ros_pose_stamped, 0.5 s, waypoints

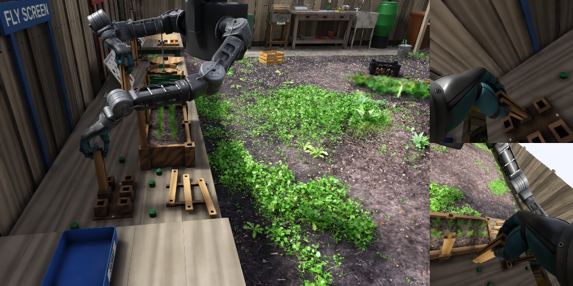R 487 17 1129, 4 1 -100, -40 92 0, 22, tips 14 27 124, 23 64 125, 7 64 125, -10 43 55. L 739 303 928, 0 0 -100, -87 50 0, 26, tips 15 -23 125, 24 -64 126, 6 -65 126, -10 -40 66. Base. Camera 994 1291 1481, -55 -69 -47, -79 62 2
right_pose: {position: {x: 0.4869, y: 0.0166, z: 1.1286}, orientation: {x: -0.202, y: 0.979, z: 0.002, w: 0.022}}
right_gripper: {position: 0.0222}
right_thumb: {thumb_x: 0.0143, thumb_y: 0.0268, thumb_z: 0.1243}
right_index: {index_x: 0.0232, index_y: 0.0639, index_z: 0.1250}
right_middle: {middle_x: 0.0075, middle_y: 0.0640, middle_z: 0.1250}
right_ring: {ring_x: -0.0102, ring_y: 0.0433, ring_z: 0.0552}
left_pose: {position: {x: 0.7394, y: 0.3025, z: 0.9284}, orientation: {x: -0.501, y: 0.865, z: -0.002, w: 0.000}}
left_gripper: {position: 0.0259}
left_thumb: {thumb_x: 0.0151, thumb_y: -0.0233, thumb_z: 0.1246}
left_index: {index_x: 0.0240, index_y: -0.0640, index_z: 0.1258}
left_middle: {middle_x: 0.0061, middle_y: -0.0645, middle_z: 0.1255}
left_ring: {ring_x: -0.0099, ring_y: -0.0400, ring_z: 0.0660}
base: {forward: 0.0000, left: 0.0000, turn_left: 0.000}

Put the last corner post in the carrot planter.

right_pose: {position: {x: 0.4867, y: 0.0165, z: 1.1295}, orientation: {x: -0.202, y: 0.979, z: 0.002, w: 0.022}}
right_gripper: {position: 0.0073}
right_thumb: {thumb_x: 0.0165, thumb_y: 0.0545, thumb_z: 0.1151}
right_index: {index_x: 0.0216, index_y: 0.0520, index_z: 0.1211}
right_middle: {middle_x: 0.0054, middle_y: 0.0494, middle_z: 0.1191}
left_pose: {position: {x: 0.7387, y: 0.3028, z: 0.9760}, orientation: {x: -0.502, y: 0.865, z: -0.002, w: 0.000}}
left_gripper: {position: 0.0069}
left_thumb: {thumb_x: 0.0183, thumb_y: -0.0538, thumb_z: 0.1143}
left_index: {index_x: 0.0218, index_y: -0.0490, index_z: 0.1204}
left_middle: {middle_x: 0.0053, middle_y: -0.0530, middle_z: 0.1198}
left_ring: {ring_x: -0.0099, ring_y: -0.0404, ring_z: 0.0609}
